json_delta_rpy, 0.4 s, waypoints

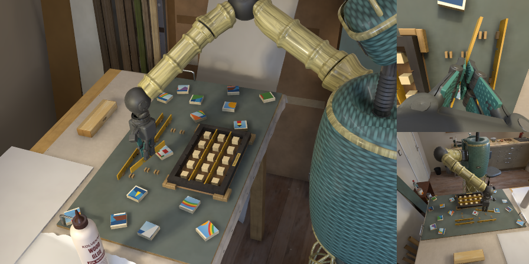R 786 -55 1009, 1 0 -100, 96 -27 1, 3. Base. Camera 86 961 2073, 34 -70 -63, -92 -38 -8

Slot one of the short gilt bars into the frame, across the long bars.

{"arm": {"position": {"x": -107.5, "y": -8.0, "z": 1.4}, "rotation": {"roll": -0.4, "pitch": 0.5, "yaw": -38.5}, "grip": 0.00}, "base": {"forward": 0.1, "left": 0.0, "turn_left": 0.0}}
